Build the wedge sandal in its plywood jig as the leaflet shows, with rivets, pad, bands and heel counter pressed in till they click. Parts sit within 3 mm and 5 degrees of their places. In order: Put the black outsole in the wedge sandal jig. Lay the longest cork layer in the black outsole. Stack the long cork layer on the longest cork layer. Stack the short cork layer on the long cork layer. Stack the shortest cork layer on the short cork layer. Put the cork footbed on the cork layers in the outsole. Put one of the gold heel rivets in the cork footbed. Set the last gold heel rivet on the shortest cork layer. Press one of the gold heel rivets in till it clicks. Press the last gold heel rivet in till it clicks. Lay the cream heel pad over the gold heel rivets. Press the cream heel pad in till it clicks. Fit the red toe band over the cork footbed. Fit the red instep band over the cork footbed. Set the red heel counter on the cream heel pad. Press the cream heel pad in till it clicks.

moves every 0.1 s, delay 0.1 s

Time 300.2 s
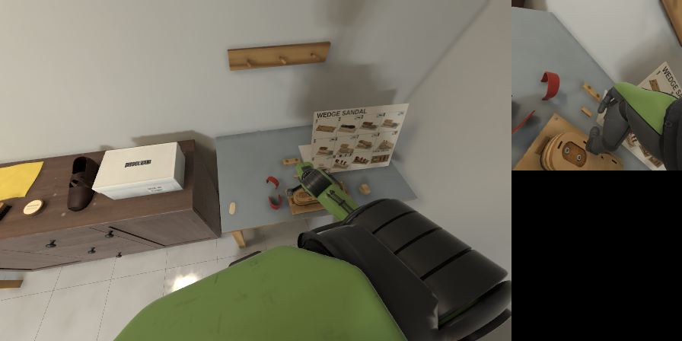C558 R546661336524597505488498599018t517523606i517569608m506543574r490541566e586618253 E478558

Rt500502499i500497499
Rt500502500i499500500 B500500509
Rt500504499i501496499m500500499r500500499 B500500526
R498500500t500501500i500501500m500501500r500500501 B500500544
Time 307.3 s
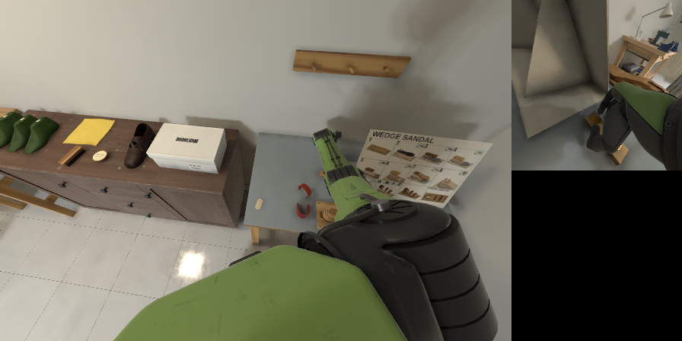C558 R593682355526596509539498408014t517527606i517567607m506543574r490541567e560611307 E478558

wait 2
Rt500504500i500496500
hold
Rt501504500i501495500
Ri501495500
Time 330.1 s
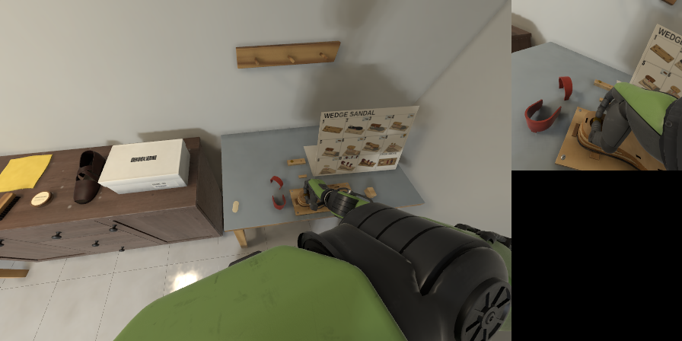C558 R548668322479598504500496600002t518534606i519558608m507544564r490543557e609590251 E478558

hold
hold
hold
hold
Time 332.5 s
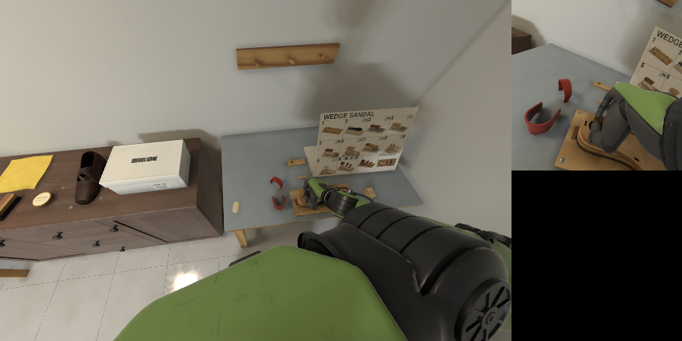C558 R548668322479598504500496600002t518534606i519558608m507544564r490543557e609590251 E478558

R499499500
R500496503
R502493506
R502495505
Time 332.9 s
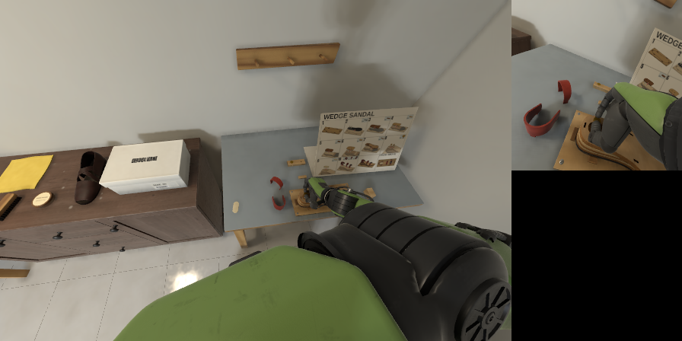C558 R548666323479598505500495600002t518534606i519558608m507544564r490543557e610590252 E478558

hold
hold
hold
hold
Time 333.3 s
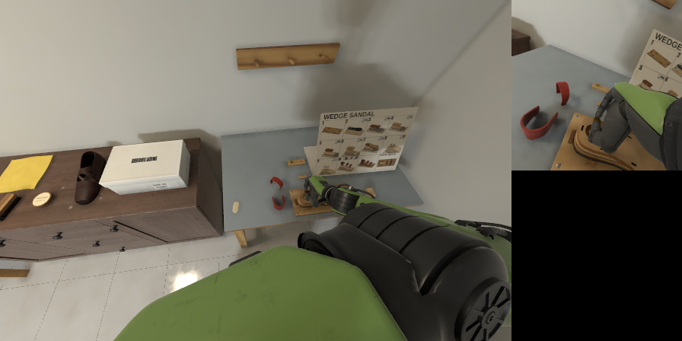C558 R549666324479598504500495600002t518534606i519558608m507544564r490543557e611587255 E478558

hold
hold
R499501496500497498500
R499503492500494496500
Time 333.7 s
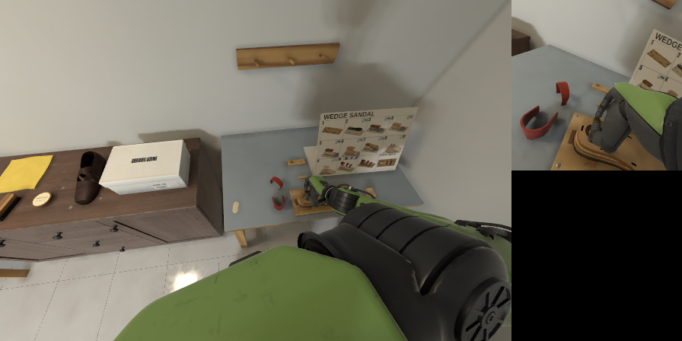C558 R549666324480598504500495600002t518534606i519558608m507544564r490543557e611587255 E478558

R499505493501494496500
R500506496501495498500
R500505498
R500504499
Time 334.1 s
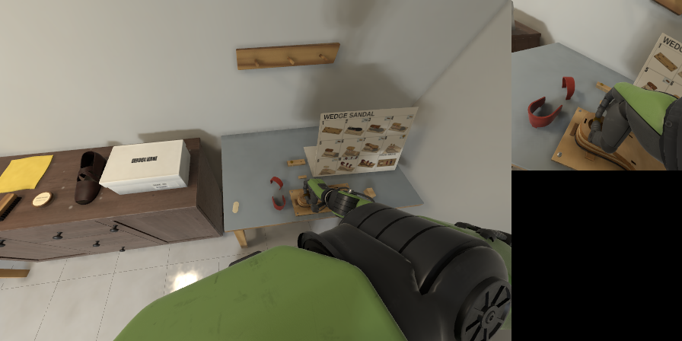C558 R549668322484599504491495599002t518534606i519558608m507544564r490543557e610589252 E478558

R500502500
hold
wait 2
R500501500
R500502500
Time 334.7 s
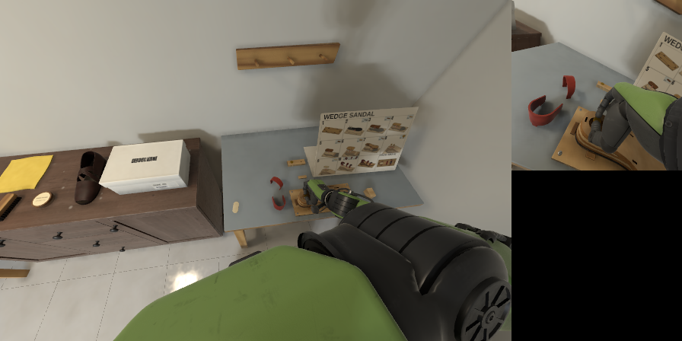C558 R549669321483599504491494599002t518534606i519558608m507544564r490543557e609590251 E478558

R499503500e500504500
R499504500e501504501
R500504501e500504501
R500503500e500503499
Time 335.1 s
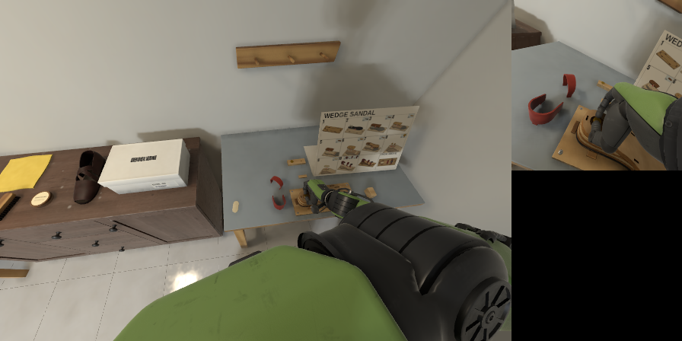C558 R549668321483599504491494599002t518534606i519558608m507544564r490543557e609590251 E478558

Re500502499
hold
hold
Rt500503499i500498499
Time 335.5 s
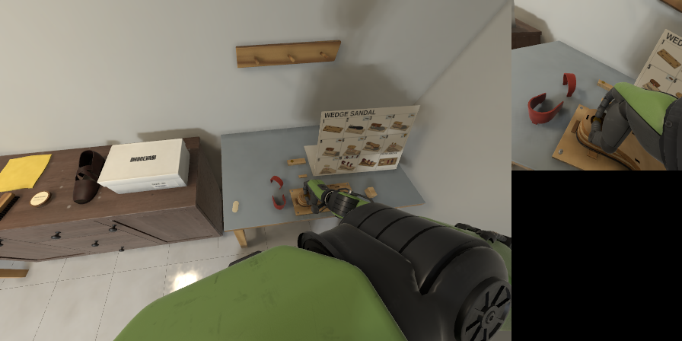C558 R549669321483599504491494599002t518534606i519558608m507544564r490543557e609590251 E478558

Rt500501500i500499500
Rt500498500i500501500
Rt500497500i500503500
Rt500495501i500505500
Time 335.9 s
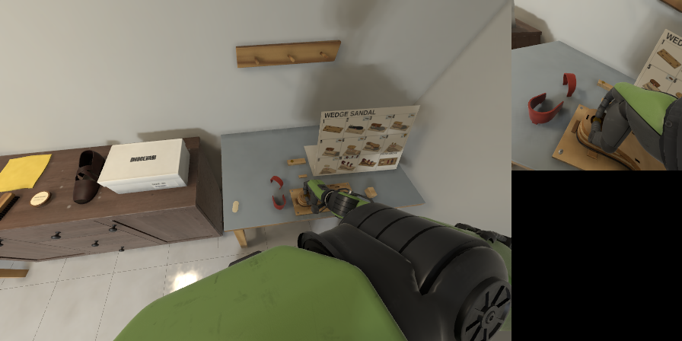C558 R549669321483599504491494599004t518533606i519558608m507544564r490543557e609590251 E478558

Rt500493501i499510500m500500502r500499502
Rt499492501i498509499m500499505r500499505
R500501500i499505499m500500506r500499505
Rt499496500i499500500m500500506r500499505
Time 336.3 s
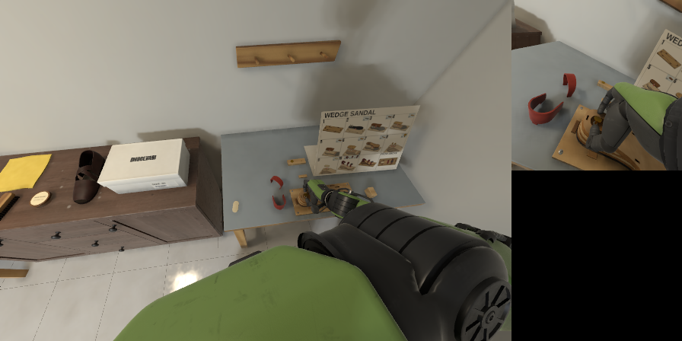C558 R549668321483599504491494599015t518526607i517568608m507543568r490542561e610590251 E478558

Rt499497500i500499500m500500505r500499504
Ri500499500
Rt499499500
hold
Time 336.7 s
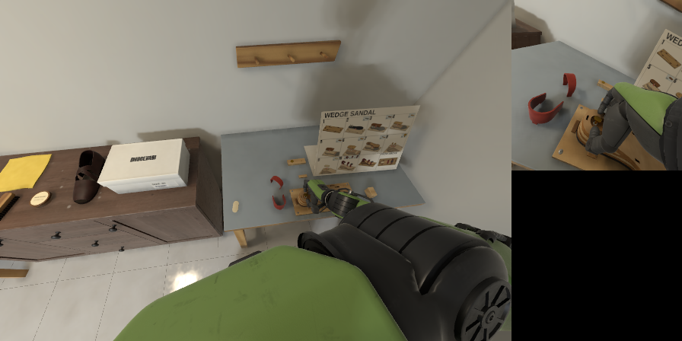C558 R549669321483599504491494599017t517523606i517568608m507543574r490540566e610590251 E478558

Rt499500500
hold
hold
Rt499501501
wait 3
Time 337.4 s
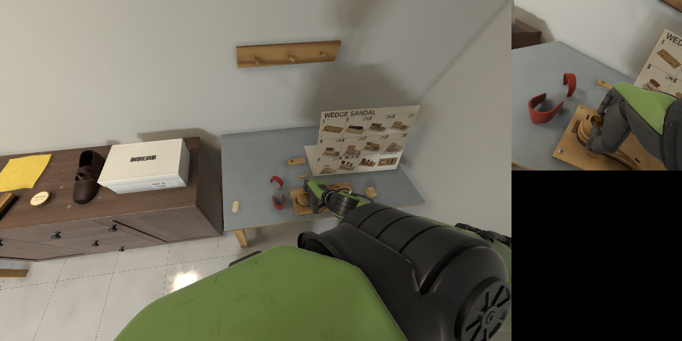C558 R549669321483599504491494599016t517525606i517568608m507543574r490541566e610590251 E478558

hold
hold
hold
hold
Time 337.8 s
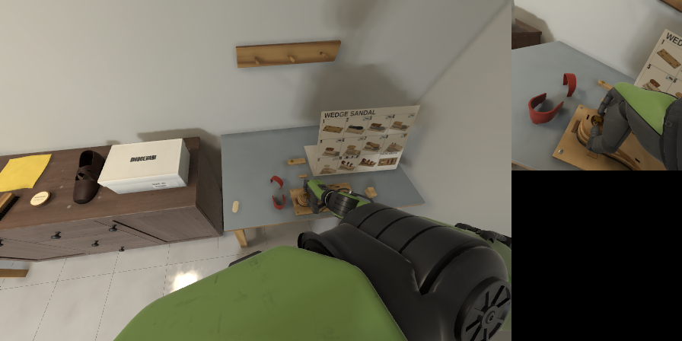C558 R549669321483599504492494599016t517525606i517568608m507543574r490541566e610590251 E478558

Rt500501501
hold
R500502501
hold
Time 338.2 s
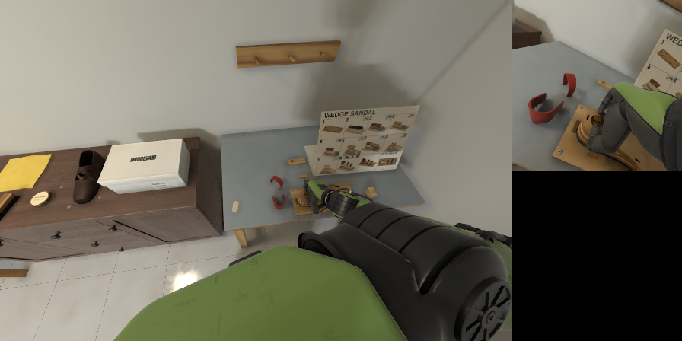C558 R549668321483599504491494599015t517525607i517568608m507543574r490541566e610590251 E478558

hold
hold
hold
hold
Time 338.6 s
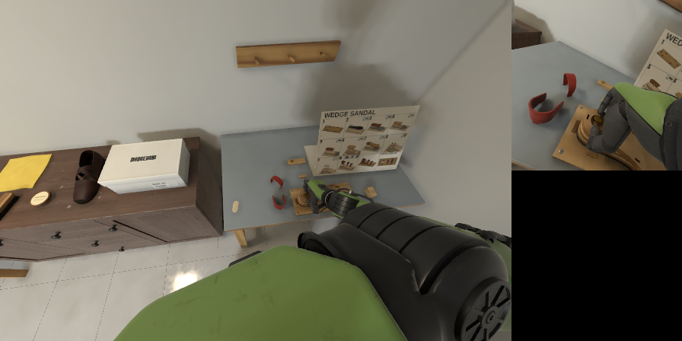C558 R549669321483599504491494599015t517526607i517568608m507543574r490541566e610590251 E478558

hold
hold
Rt501505500i501495500
hold
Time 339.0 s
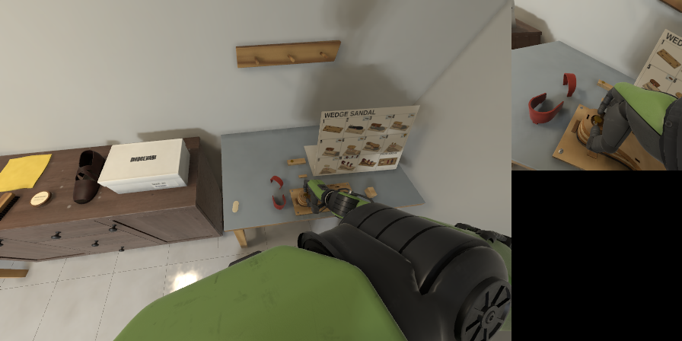C558 R549669321483599504491494599015t517526606i517568608m507543574r490541566e610590251 E478558

Ri501495500
Ri500497500
Rt500502500
Rt500502500
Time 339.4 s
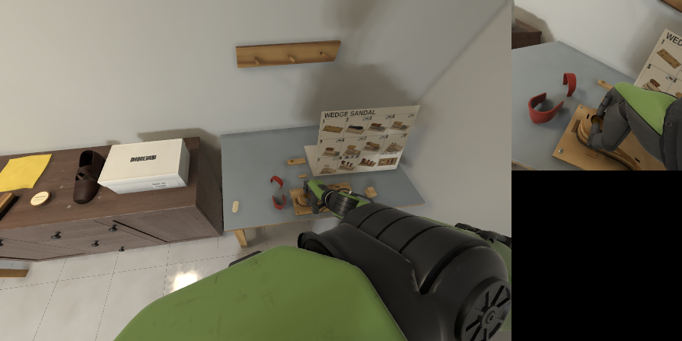C558 R549669321483599504491494599007t518530606i518561608m507543574r490541566e610590251 E478558

Rt500499500i500498499
Rt500499500m500500498r500500499
Rt500500501r500500498
Rt500500501m500500497r500500498
Rr500500498
Rt500502500i500501501m499500502r500500502
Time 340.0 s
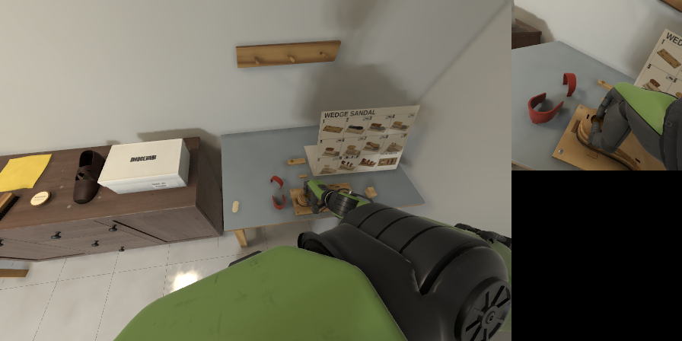C558 R549669321483599504491494599005t518531606i518559607m507543571r490541563e609590251 E478558

hold
R499499501t500502500m500500502
R499492501t499501500m500500501e500493501
R499485500t500501501m500500501e500485500
R500482499t500500501e499482498
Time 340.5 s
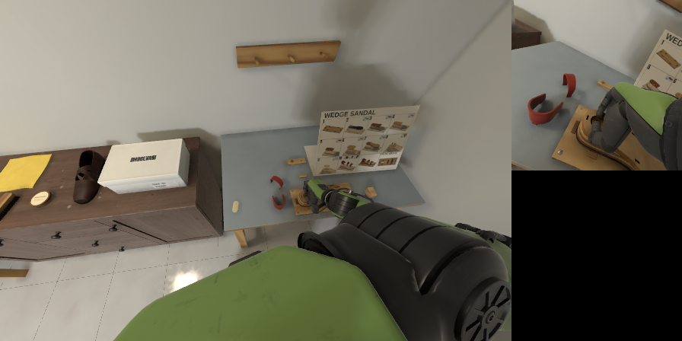C558 R549668321483599504492494599004t518533606i518560608m506543573r490541566e610590251 E478558

R500485499e499486498
R500493500e499493499
Re500499500
hold
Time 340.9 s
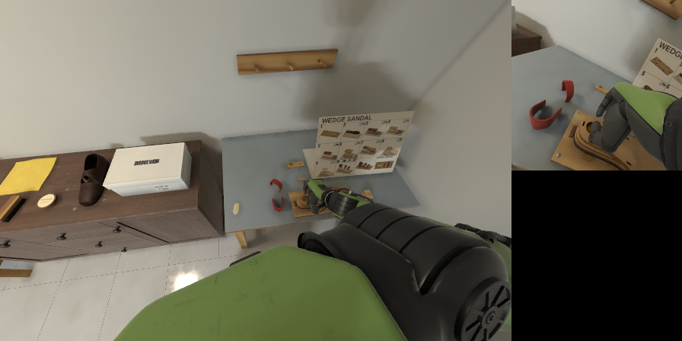C558 R549669321483599504491494599003t518534607i518560608m506543574r490541566e610590251 E478558

hold
hold
R501493501500502496500t500496500i499504500
R503488503500505492500t500492501i499507500
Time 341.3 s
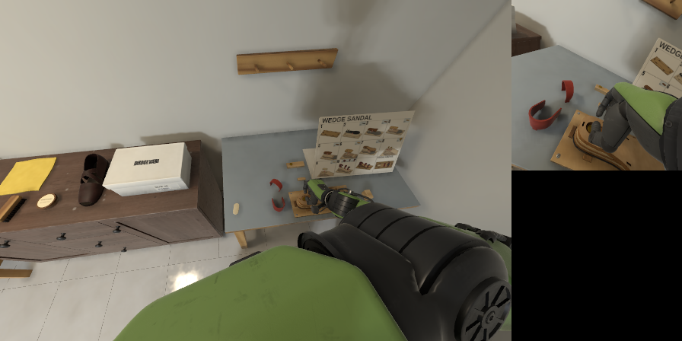C558 R549669321483599504491494599003t518534607i518560608m506543574r490541566e609590251 E478558

R503490504500508486500
R503497508499510483500t500497500
R503500526500509485500
R504500547502507489500
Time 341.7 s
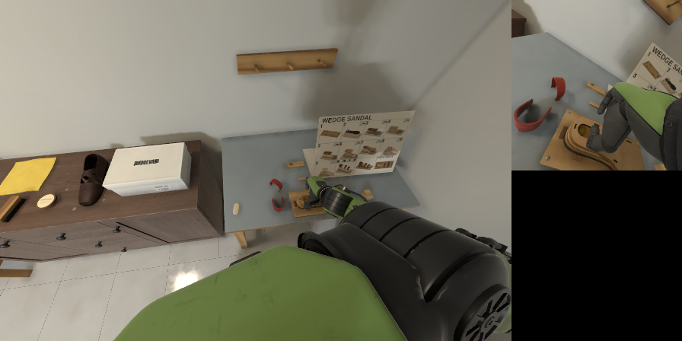C558 R551665323502600504501496600014t518526607i517567608m506543574r490541566e604599248 E478558

R502500559503505492500
R499500561502503494500
R494499559501502495500
R488499558499501497500
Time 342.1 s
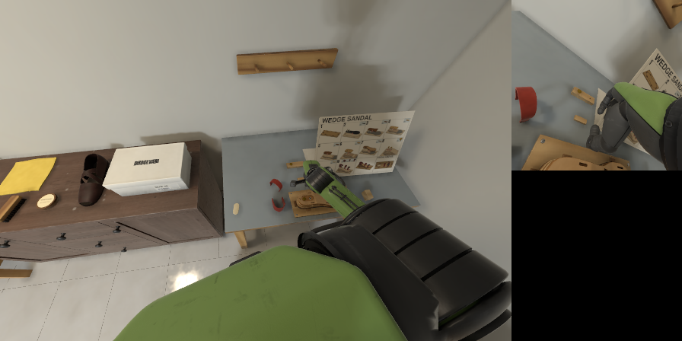C558 R552666342514599506508493599014t518527607i517567608m506543574r490541566e587618258 E478558

R481501556498499499500
R478505550498497500500
R485514533498497501500
R494522515499498502500
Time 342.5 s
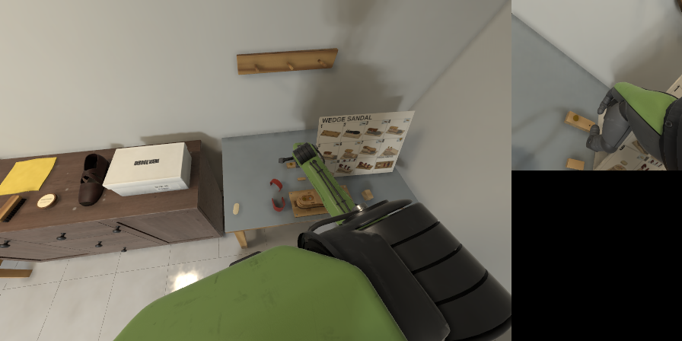C558 R544667369518598503507496600014t518527607i517567608m506543574r490541566e566626276 E478558

R500516503
hold
R501501500
hold
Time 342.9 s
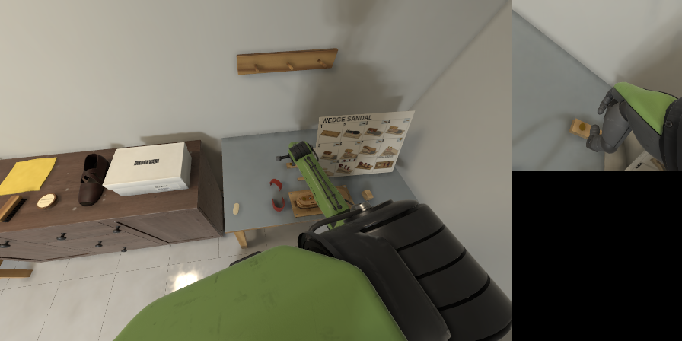C558 R542673373516599502506497600014t518527607i517567608m506543574r490541566e562627279 E478558

R500500500
hold
hold
hold
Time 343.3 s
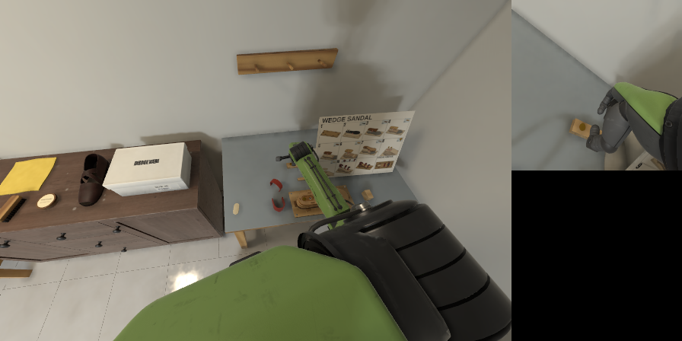C558 R543673373516599502506497600014t518527607i517567608m506543574r490541566e562627279 E478558

R501514500500502502500
R502527500500504505500
R501528500500503505500
R501521500
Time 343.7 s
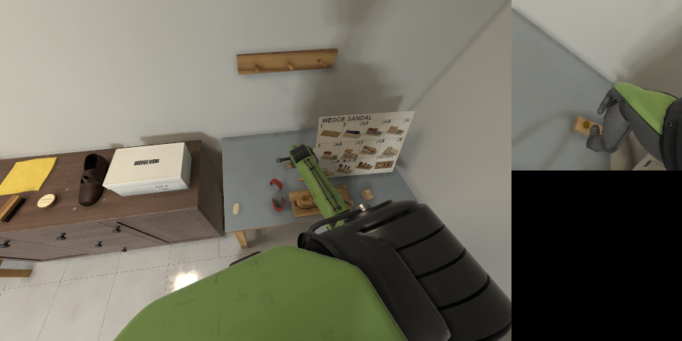C558 R543679373512599502509497600014t518527607i517567608m506543574r490541566e561628278 E478558

R501514500500500501500
R500509500
hold
hold
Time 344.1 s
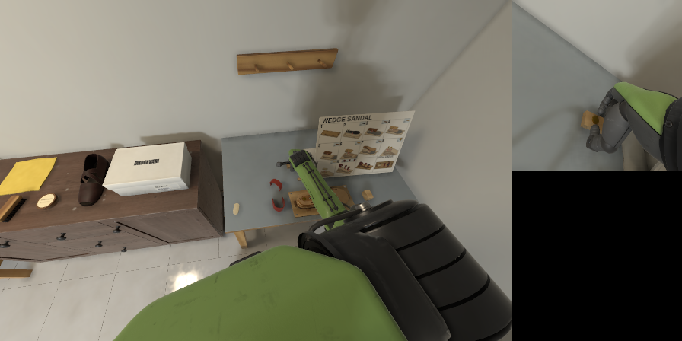C558 R543686373510599501509498600014t518527607i517567608m506543574r490541566e560628278 E478558

R500500499
hold
hold
hold
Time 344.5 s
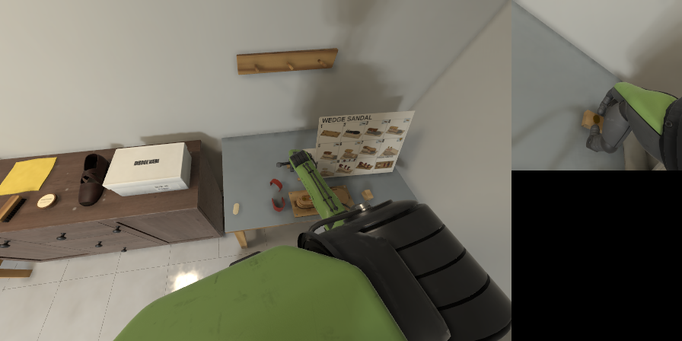C558 R543686372510600501509498600014t518527607i517567608m506543574r490541566e560628278 E478558

Rt500505500i501495500
hold
Ri501495500
Ri500495500
Rt500501500i500495500
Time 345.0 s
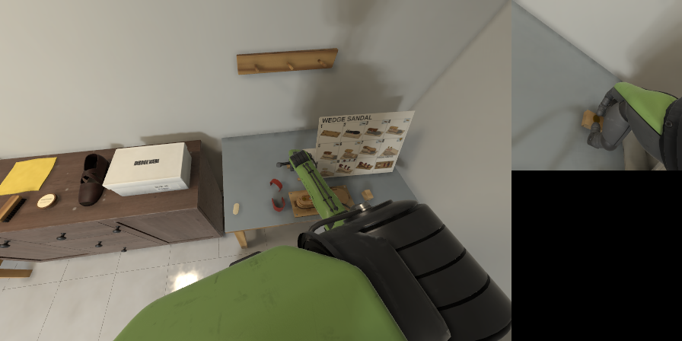C558 R543686372510600501509498600006t518531607i518562608m506543574r490541566e560628278 E478558

Rt500502500i500495500
Rt500503499i500500499
R500500500500500500500t500504499i500501499
Rt500500499i501497499
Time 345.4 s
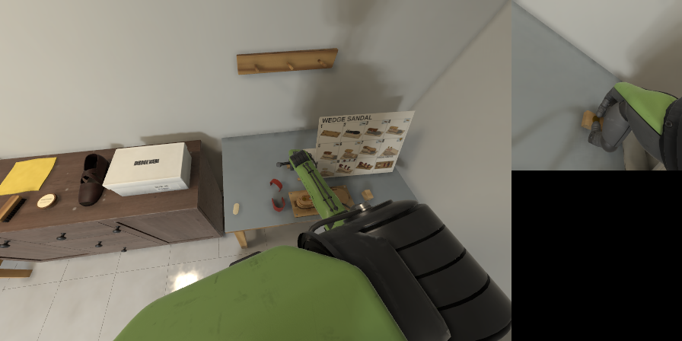C558 R543686373510600501509498600003t518534607i518560608m506543574r490541566e560628278 E478558

Rt500501498i501493498m500500497r500500498
Rr500500497
Rt500503498m500500497
Rm500500497r500500497
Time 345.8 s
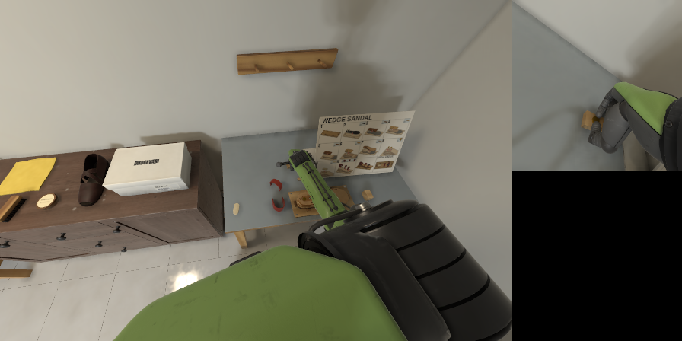C558 R543686373510600501509498600003t517533606i518558608m506543571r490541563e560628278 E478558

Rm500500497r500500497
Rm500500497
R500499499t501503498m500500497r500501497
R500494499e500493499
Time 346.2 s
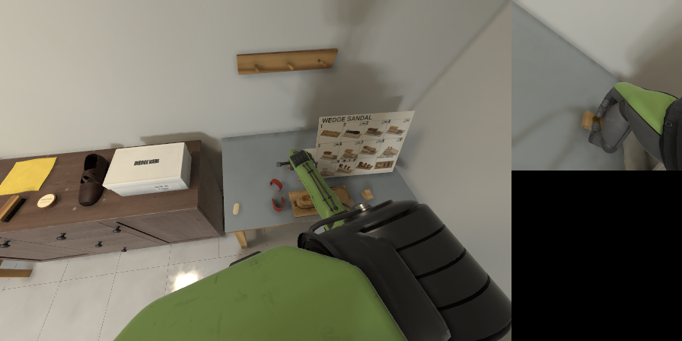C558 R543686373510600501509498600003t517533607i518558608m506543568r490541560e560628278 E478558

R500489499i501496498m500501498r500501498e500487500
R500488500e500487500
hold
Rt499502499i500497499m500500499r500501499
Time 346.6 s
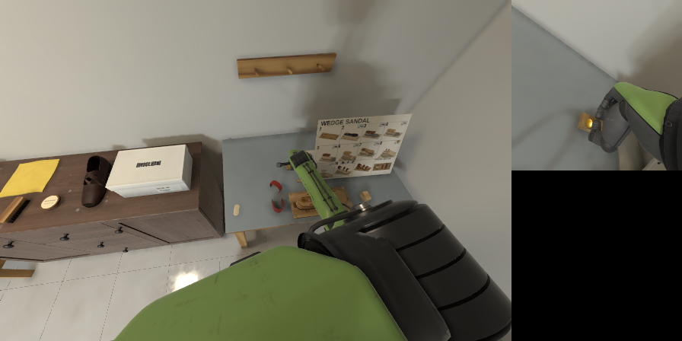C558 R543687373510600501509498600000t518536605i519555606m506544565r490542558e560629278 E478558

Rt499499502i499501502m500500502r500500502
R500500500t499503502i500497502m500499509r500498509
Rt500504501
Rt500505500m500500506
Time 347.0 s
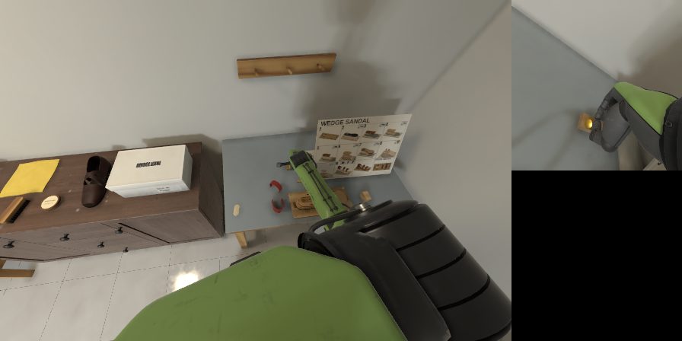C558 R543687372510600501509498600000t517537606i519553608m506543571r490540563e559628278 E478558

Rt500504500
Rt500500499i500498499
Rt501502499i501496498m500500499r500500498
Rm500500497r500500497
Rt500502499m500500497
Rm500500497r500500497
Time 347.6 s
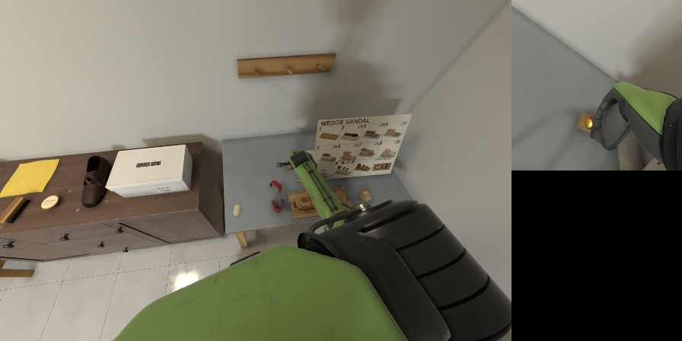C558 R543687372510600501509498600000t518540606i519551608m506543573r490540565e560628278 E478558

Rm500500497
Rr500501498
hold
R500498500
R499486500500499499500t500499499i500502499m500500501
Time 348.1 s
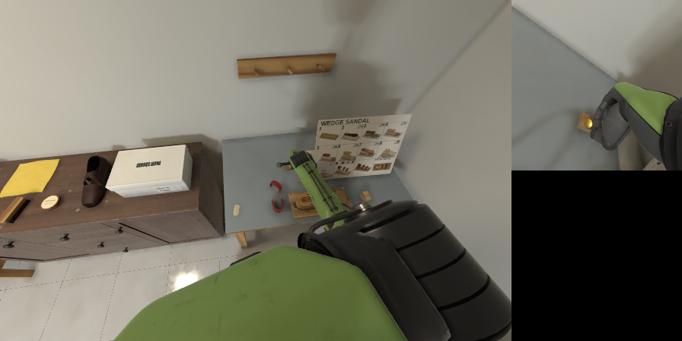C558 R543687372510600501509498600000t517539606i520551608m506543568r490541561e560628278 E478558

R497474500501498497500t500492500i499511500m500500504r500499503
R490475500502489494500t500488501i498516500m500500505r500499505
R483485499502480490500t500489502i498513500m500500504
R479494499503475488500t500494501
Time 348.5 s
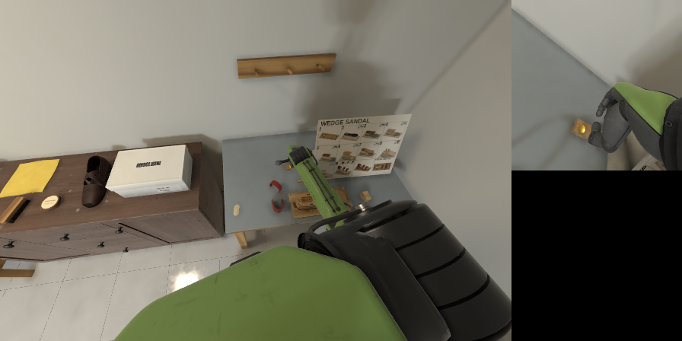C558 R540678373516599505498495600008t517530607i518564608m506543573r490540565e561628277 E478558

R477499500504474487500t500498499
R478501501505474487500
R478501501506475487500
R478501501507476487500
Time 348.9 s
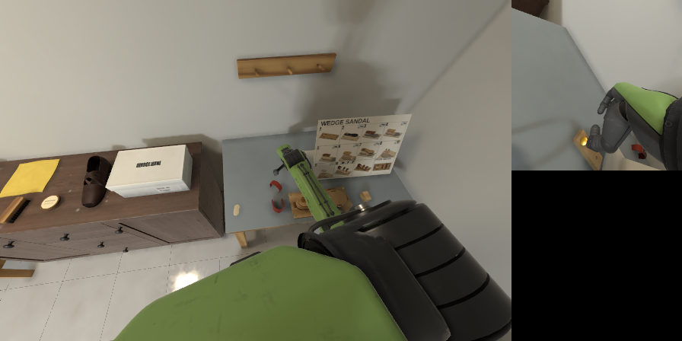C558 R532677374530593520460493591014t517527606i517567608m506543574r490540566e557630275 E478558

R478502501508477486500
R478502502509477485500
R478502502510478485500
R481501502509482487500
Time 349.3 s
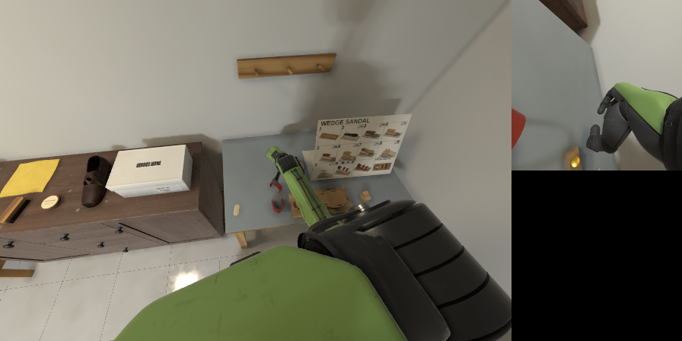C558 R523677375538582543430495571014t517527606i517567608m506543574r490540566e551632272 E478558

R486500501507487490500
R492500500504492494500
hold
R499500500
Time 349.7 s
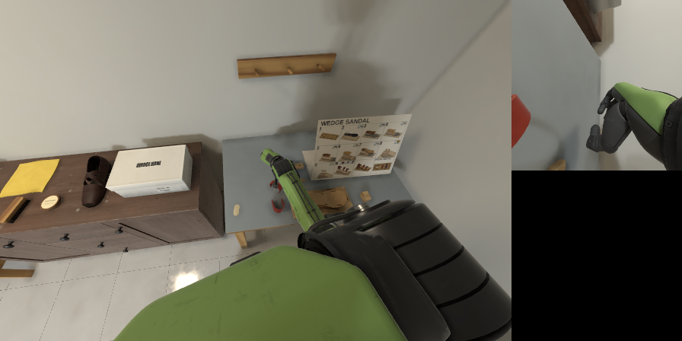C558 R518677376540572557418499558014t517527606i517567608m506543574r490540566e547634270 E478558

hold
B500500499
B500500490
R500500500 B500500474
R502500500 B500500458
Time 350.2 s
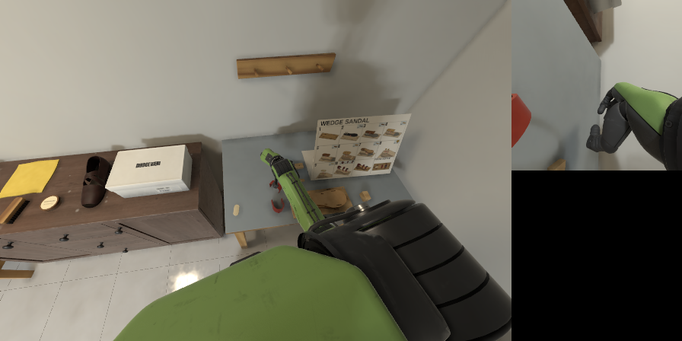C558 R518677376539573556418499558014t517527606i517567608m506543574r490540566e547634269 E478558

B500500452
R501500499 B500500459
B500500476
hold
